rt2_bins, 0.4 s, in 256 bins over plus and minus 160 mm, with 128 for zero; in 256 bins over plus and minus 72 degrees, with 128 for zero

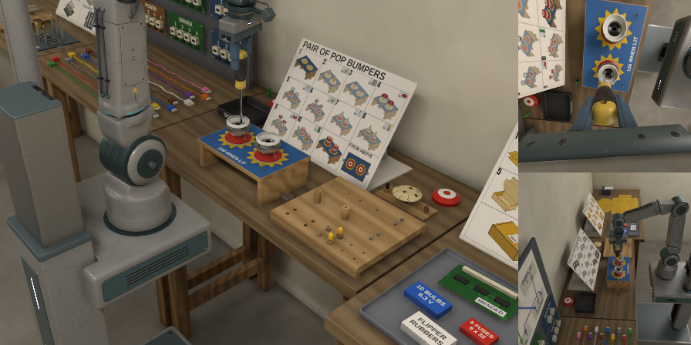R 419 69 269, 1 4 -100, -98 -20 -2, 31. Base. Camera -474 -1009 821, 56 63 -53, 75 -66 1

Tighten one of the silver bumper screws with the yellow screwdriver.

0 129 128 128 127 129 216 205 128 128 128
